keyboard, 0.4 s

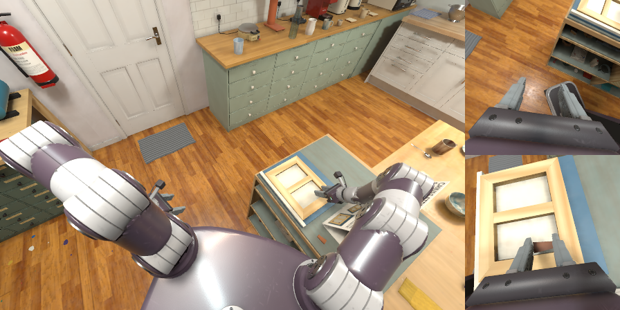R 444 857 401, -29 82 50, 86 -1 52, 39. L -230 720 282, 39 82 42, 73 1 -68, 66. Base. Camera 933, 0 81 59, 100 0 0

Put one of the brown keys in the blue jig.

R> a1 f11 s2 x10
